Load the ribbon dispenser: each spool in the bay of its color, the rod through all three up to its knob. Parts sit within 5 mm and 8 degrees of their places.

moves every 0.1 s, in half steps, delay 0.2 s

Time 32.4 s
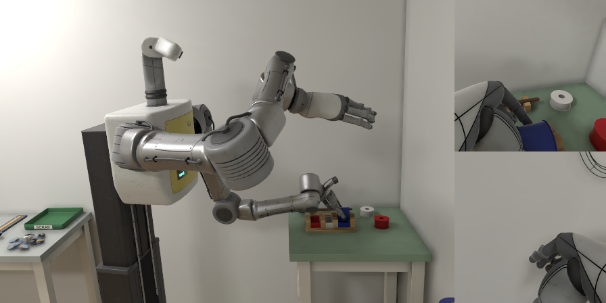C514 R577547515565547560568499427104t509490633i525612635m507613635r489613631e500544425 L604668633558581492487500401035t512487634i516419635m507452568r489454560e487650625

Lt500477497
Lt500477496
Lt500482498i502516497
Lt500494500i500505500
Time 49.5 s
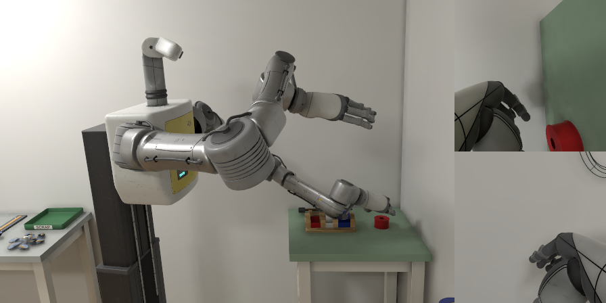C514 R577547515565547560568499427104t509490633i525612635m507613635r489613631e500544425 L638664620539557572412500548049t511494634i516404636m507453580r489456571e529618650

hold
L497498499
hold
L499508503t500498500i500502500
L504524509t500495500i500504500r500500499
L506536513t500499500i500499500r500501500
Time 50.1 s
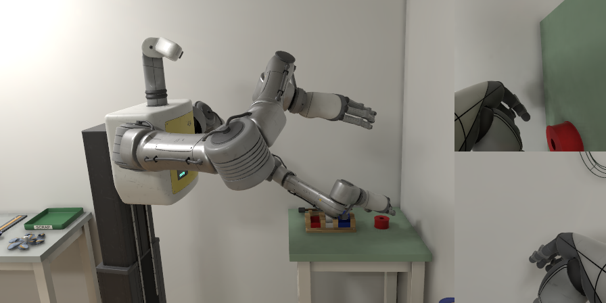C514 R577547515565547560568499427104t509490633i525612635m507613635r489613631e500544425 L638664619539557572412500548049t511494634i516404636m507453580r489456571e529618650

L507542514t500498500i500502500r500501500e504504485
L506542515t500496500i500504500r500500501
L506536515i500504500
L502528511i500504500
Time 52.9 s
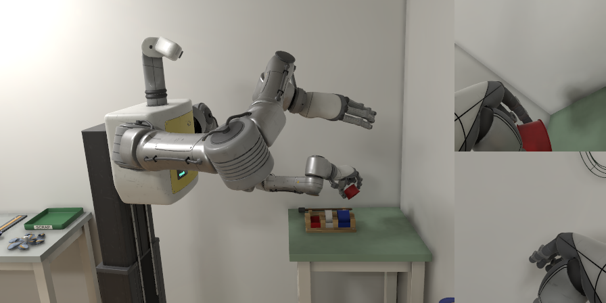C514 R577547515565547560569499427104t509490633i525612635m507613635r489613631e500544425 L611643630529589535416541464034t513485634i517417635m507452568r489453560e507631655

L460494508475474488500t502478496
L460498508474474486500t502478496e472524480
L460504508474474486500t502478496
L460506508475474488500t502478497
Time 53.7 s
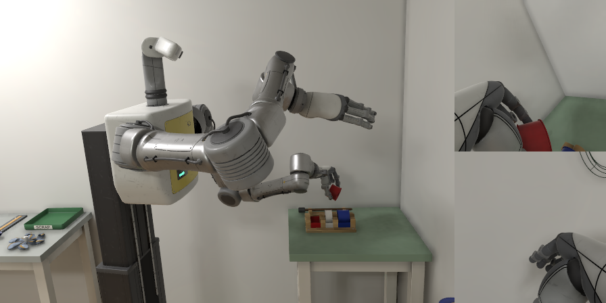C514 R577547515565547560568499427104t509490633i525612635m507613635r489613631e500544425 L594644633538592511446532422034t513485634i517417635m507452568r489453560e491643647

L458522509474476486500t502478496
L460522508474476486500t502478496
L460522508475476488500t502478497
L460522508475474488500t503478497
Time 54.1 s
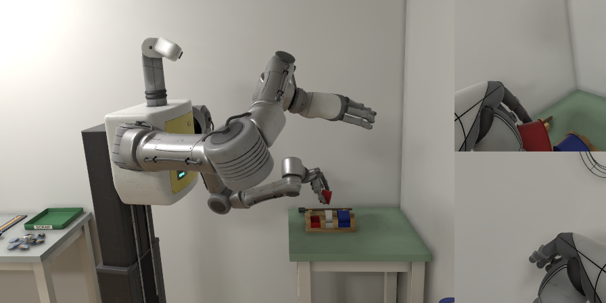C514 R577547515565547560568499427104t509490633i525612635m507613635r489613631e500545425 L586650634546589501464520409034t513485634i517417635m507452568r489453560e480648641

L460524508475474488500t503478496
L464524507478478488500t503478496e457510471
L472526505483484490500t503478496e463506481
L482522502489490495500t503478497
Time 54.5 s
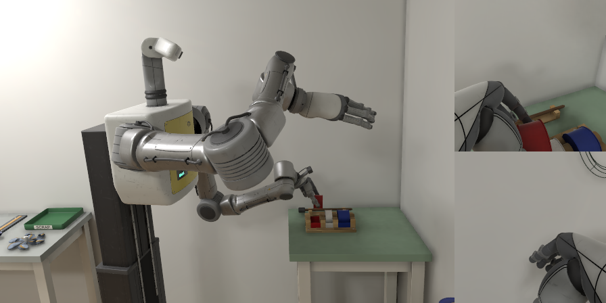C514 R577547515565547560568499427104t509490633i525612635m507613635r489613631e500545425 L578655636555584494482504402034t513485634i517417635m507452568r489453560e469651634

L491510501t503478497
Lt503478496
Lt503478496
Lt503478496
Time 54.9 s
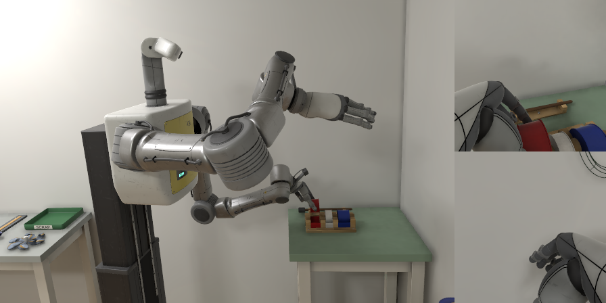C514 R577547515565547560568499427104t509490633i525612635m507613635r489613631e500545425 L576658636557582492487500401034t513485634i517417635m507452568r489453560e465652632

L498502501t503478496
L500510500501498504500t503478497
L500520500t503478497
L500528500499500503500t503478497
L498530501t503478496
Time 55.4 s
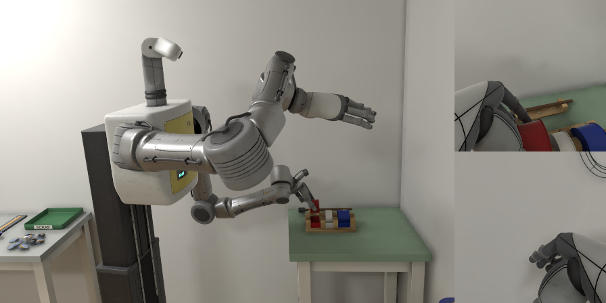C514 R577547515565547560568499427104t509490633i525612635m507613635r489613631e500545425 L577659636555583493488500401034t513485634i517417635m507452568r489453560e466652631

L497528502
L496530501e492498503
L497530499
L500522500
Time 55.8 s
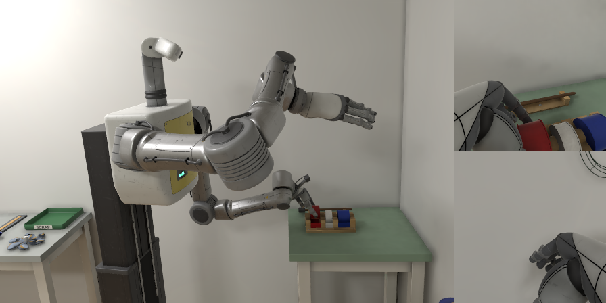C514 R577547515565547560568499427104t509490633i525612635m507613635r489613631e500545425 L577666637555583493487500401034t513484634i517417635m507452568r489453560e463652631

hold
L497500499
hold
hold
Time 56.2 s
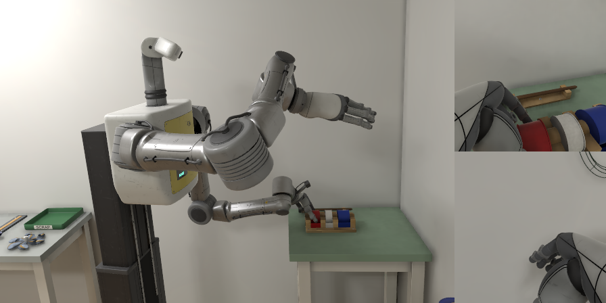C514 R577547515565547560568499427104t509490633i525612635m507613635r489613631e500545425 L577670636555583493487500401034t513485634i517417635m507452568r489453560e462652631

Lt502489499i501511499
Lt500501500i500501500
Li500499500
hold
Lt500501500
Li500499500
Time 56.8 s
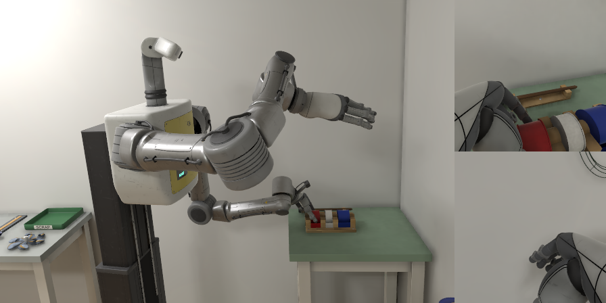C514 R577547515565547560568499427104t509490633i525612635m507613635r489613631e500545425 L577670636555583493487500401037t512487634i517415635m507452568r489453560e462652631

L498484501t499504500i500496500
L497460502t499504500i500493500m500501505r500502504
L488452522499500496500t500503500m500501506r500503507
L475464553498500487500t500501500i500497500m500500506r500503507e465490538
L463484578498500479500t500499500m500500506r500501506e433484550
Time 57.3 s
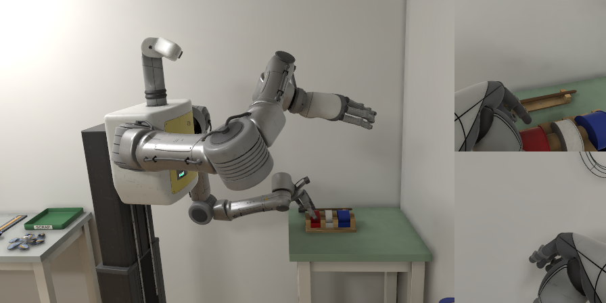C514 R577547515565547560568499427104t509490633i525612635m507613635r489613631e500545425 L576664638556583492487500401044t512491634i517409635m507453572r489455564e463652632

L457502587497500478500m500500506r500500504e416478547
L456514592497500478500t500500501i500503500r500500503e412474541
L458514591499500477500t500503500i500507500e418474532
L462512579498500479500i500510500e431476523
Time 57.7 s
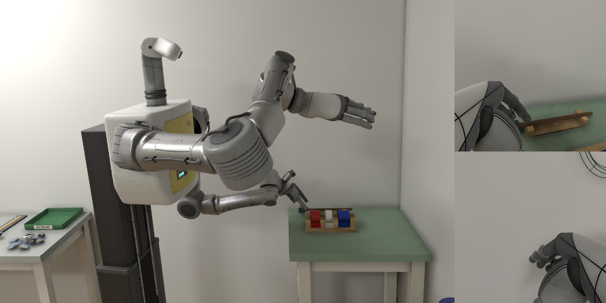C514 R577547515565546560569499427104t509490633i525612635m507613635r489613631e500544425 L568663656567573491487499401044t512491634i517409635m507453579r489457570e446647642

L468508563499500484500t500499500i500501500e448480513
L478504542499498488500t500489500i500507499m500500498r500500498e470488506
L489502519t500499500i499503500m500500501r500500501
Lt500498500r500500501
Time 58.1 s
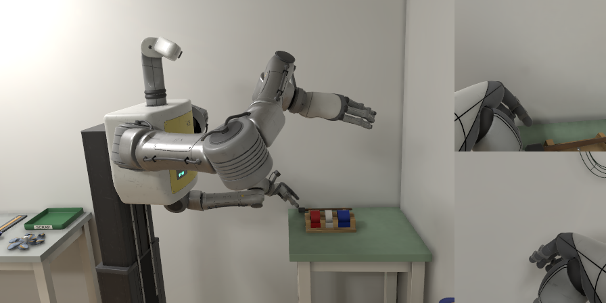C514 R577547515565547560568499427104t509490633i525612635m507613635r489613631e500545425 L563665670576565490487500401040t512491634i517416635m507453579r489457571e434643646

Lt501498500r500500501
Lt501492500i500501500
Lt501491500
Lt500496499i501507499m500500499r500500499
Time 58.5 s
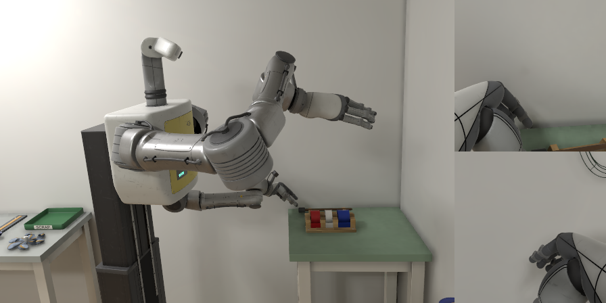C514 R577547515565547560568499427104t509490633i525612635m507613635r489613631e500545425 L562665670576564490487500401034t513486634i516419636m507453581r489457571e434643646

Lt500489498i502515497m500500496r500500497
Lt500499500i500499500m500501500r500500501
Lt500500501m500500501r500500501
hold
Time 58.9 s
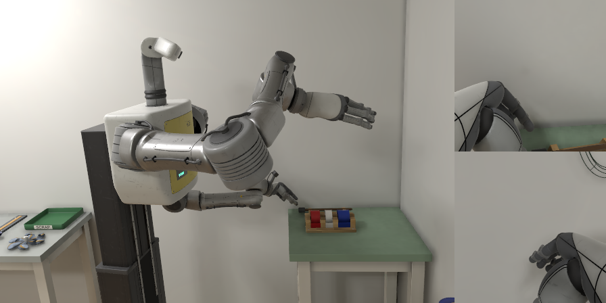C514 R577547515565547560568499427104t509490633i525612635m507613635r489613631e500545425 L562665670576564490487500401020t514476633i517428634m507453578r489457570e434643646

hold
Li500499500
hold
L503510498t501495500i500503500
L512532497t501494500i500504500
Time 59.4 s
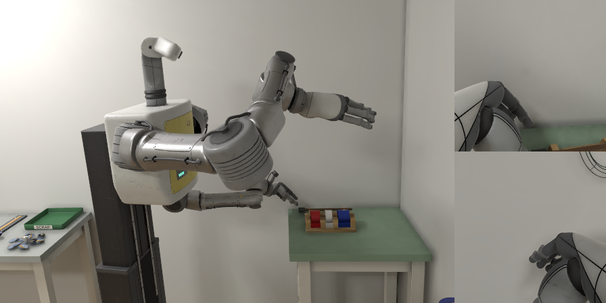C514 R577547515565547560568499427104t509490633i525612635m507613635r489613631e500545425 L562665670576564490487500401027t514479635i516420635m507453580r489457571e434643646

L518546495i500504500
L521548495t500496499i500503500
L514538495t501487497i501513498m500500498r500500498e518510488
Lt500500499i500502500m500500501r500500501
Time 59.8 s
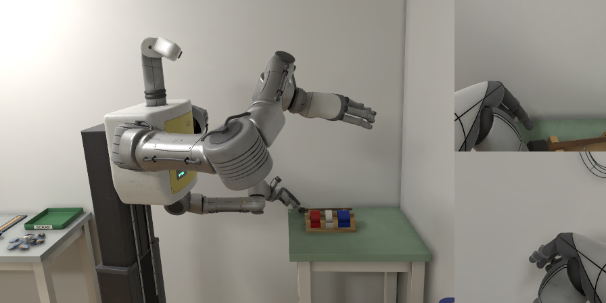C514 R577547515565547560568499427104t509490633i525612635m507613635r489613631e500545425 L566674669576564490487500401019t515473634i516424635m507453580r489457571e437645642

L498502501t499503501m500500501r500500501
Lt499506501i499495501r500500501
Lt500499501i499503501
Lt501495500i500504500
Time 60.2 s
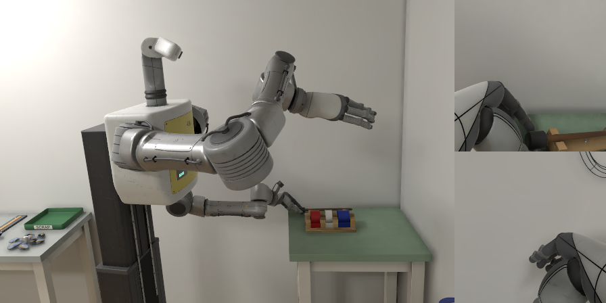C514 R577547515565547560568499427104t509490633i525612635m507613635r489613631e500545425 L567676669576564490487500401017t515473634i517426635m507453580r489457572e438646641

Li500507500
Lt501495500i501507500
Lt501496500i501506500
Lt500493498i501508497m500500499r500500499
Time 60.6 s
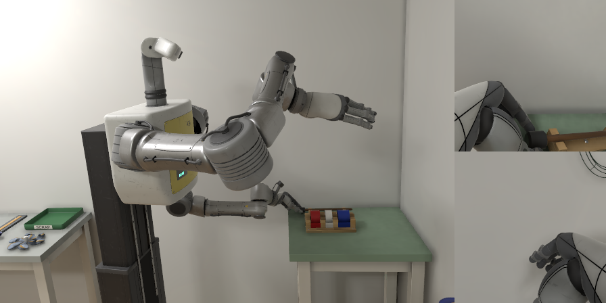C514 R577547515565547560568499427104t509490633i525612635m507613635r489613631e500545425 L567676669576564490487500401010t515469634i516431636m507453580r489457572e438646642

Lt502479492i503521491m500500497r500500497
Lt504466485i506532484m500500496r500500497
Lt504463484i507534483r500500497
Lt504464484i507534483m500500497r500500497
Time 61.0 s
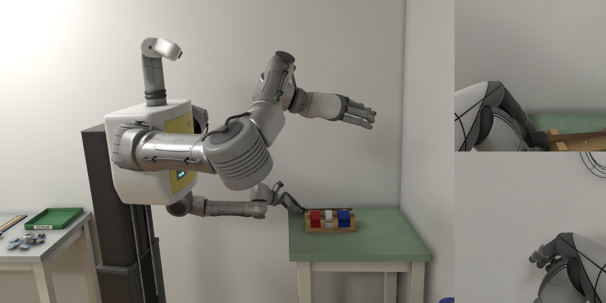C514 R577547515565547560568499427104t509490633i525612635m507613635r489613631e500545425 L567676669576564490487500401008t516467634i517434635m507453578r489457569e438646642

Lt504464484m500500497r500500497
Lt504464484m500500497r500500497
Lt504464484m500500497r500499497
L493484500499500498500t504464484m500500497r500499497
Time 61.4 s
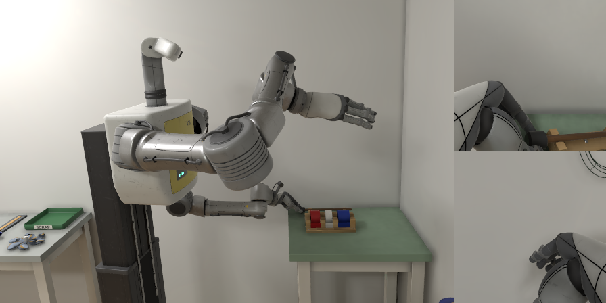C514 R577547515565547560568499427104t509490633i525612635m507613635r489613631e500545425 L567676669576564490487500401007t516467634i517434635m507452574r489457565e438646642

L486462500497500495500t504464484m500500497r500499497
L460458501489500495500t504464484m500500497r500499498
L425474503482500498500t504464484m500500497r500499498e429468519
L400490505476500504500t504464484m500499498r500499499e406452525
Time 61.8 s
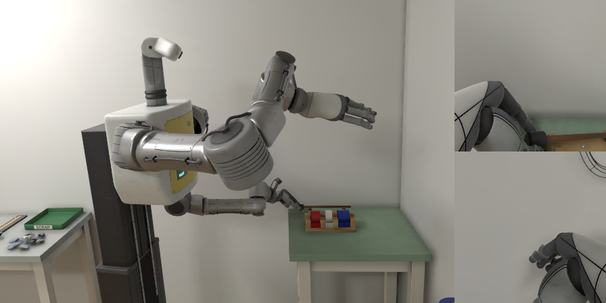C514 R577547515565547560568499427104t509490633i525612635m507613635r489613631e500545425 L563670669577562488487496401008t516467634i517434635m507452570r489455562e434644642

L392498505475502505500t504464484r500498499e402444523
L392500505473502506500t504464484e402436520
L392500505473500506500t504464484e405428521
L393498502473500506500t504464484e407420519
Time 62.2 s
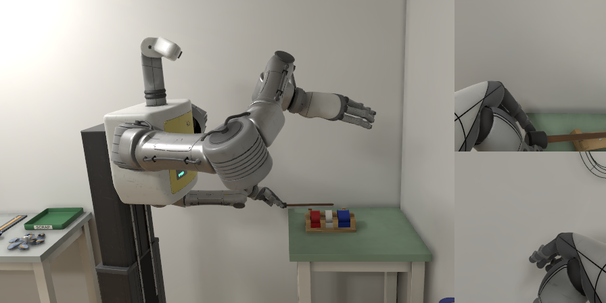C514 R577547515565547560569499427104t509490633i525612635m507613635r489613631e500545425 L541669670575561476487478403008t516467634i517434635m507451568r489453560e413632647

L393500502475502505500t504464484e411414519
L400500488476502504500t504464484e420418506
L409502462479500505500t504464484
L431504433485500503500t504464484
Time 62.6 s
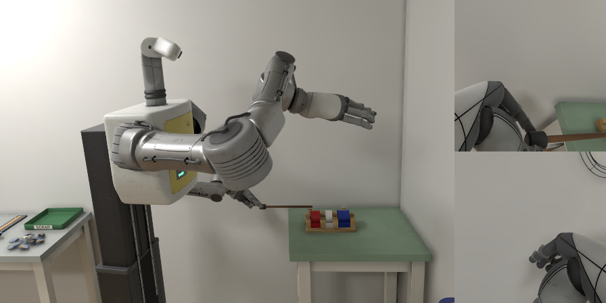C514 R577547515565547560568499427104t509490633i525612635m507613635r489613631e500545425 L519670669573559464488460409008t516467634i517434635m507451568r489453560e394615649

L461506410t504464484e467494433
L482506409498502501500t504464484e482502449
L488504426t504464484e490498478
L492502452t504464484e493494497
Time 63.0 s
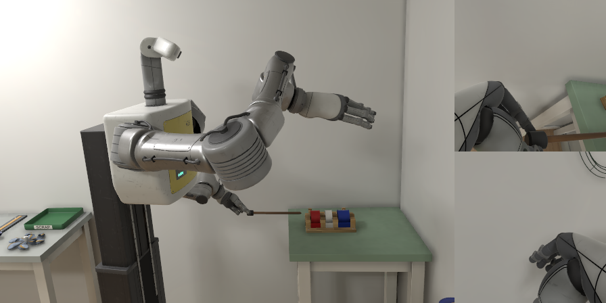C514 R577547515565547560568499427104t509490633i525612635m507613635r489613631e500545425 L509671652572558461489454412008t516467634i517434635m507451568r489453560e385611637

L495502479t504464484e498496504
Lt504464484
Lt504464484
Lt504464484
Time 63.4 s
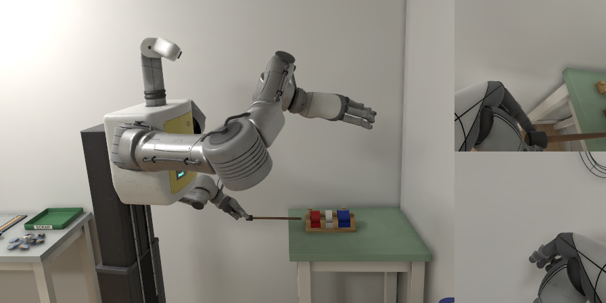C514 R577547515565547560568499427104t509490633i525612635m507613635r489613631e500545425 L508671646572558461489453412008t516467634i517434635m507451568r489453560e384611636

Lt504464484
Lt504464484
L499500503t504464484
Lt504464484
Lt504464484
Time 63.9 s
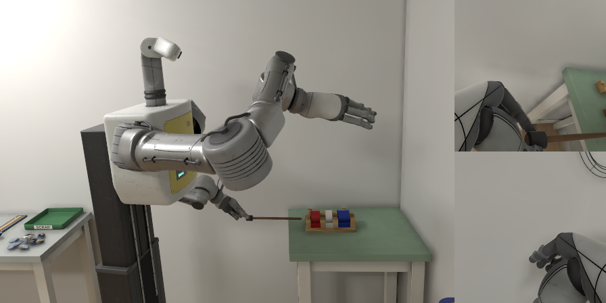C514 R577547515565547560568499427104t509490633i525612635m507613635r489613631e500545425 L508671646572557460489453412008t516467634i517434635m507451568r489453560e384611636

Lt504464484
Lt504464484
L500498500t504464484
L509500499499496498500t504464484
L519500497499494496500t504464484
L523500494499496496500t504464484e517522496
